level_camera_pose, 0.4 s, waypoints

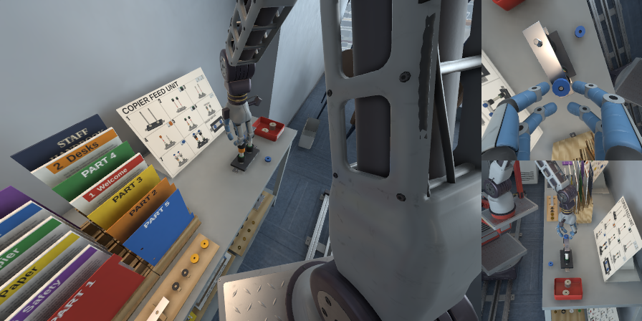R -11 422 502, -1 100 1, 57 1 -82, 34, tips 18 -26 147, 18 24 147, -18 16 144, -18 -16 144. Head -9 47. Camera 574, 0 73 68, 100 0 0
R497606375499600501557501418034t500500500i500500500m500500500r500500500 E500500

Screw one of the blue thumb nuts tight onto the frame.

R499605374500600501585501447035t501500500i500501500m500508503r500491503 E499500
